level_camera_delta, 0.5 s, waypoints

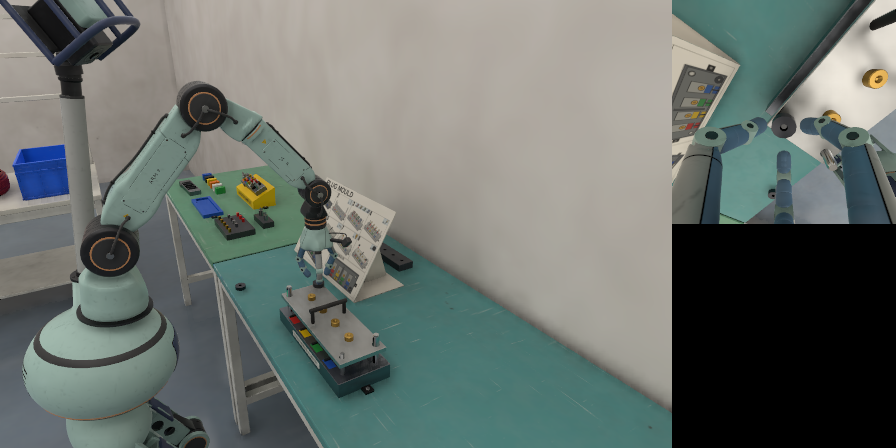R -65 636 1133, 0 100 0, -79 0 -61, 44, tips 0 -31 147, 26 15 146, -26 15 146. Base. Camera 765, -1 39 92, 100 2 0

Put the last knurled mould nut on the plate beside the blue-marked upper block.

R421504542500451500504t500499500i502501500m498501500
